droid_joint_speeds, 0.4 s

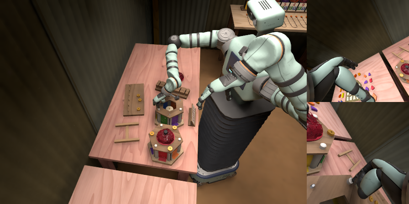R joints 77 41 -89 102 63 -81 117, 493 -78 1034, 1 1 -100, 100 -2 1, 0, tips 18 37 68, 15 38 104, 5 36 62. L joints 119 86 -68 86 141 -123 72, 419 344 1529, 0 0 -100, -100 0 0, 81, tips 13 10 103, 18 -89 104, 3 -90 105. Torso joints 409. Base. Camera 684 683 1987, -13 -64 -76, -97 24 -3

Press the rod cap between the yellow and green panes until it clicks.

[0.00, -0.02, -0.01, -0.01, -0.01, -0.01, 0.01, 1.00, 0.000, 0.000, 0.000, 0.000, -0.002, -0.001, 0.000, 0.000, 0.000, 0.00, 0.00, 0.00, 0.00, 0.00, 0.00, 0.00, 0.00, 0.000, 0.000, 0.000, 0.000, 0.000, 0.000, 0.000, 0.000, 0.000, -0.001, 0.000, 0.000, 0.000]
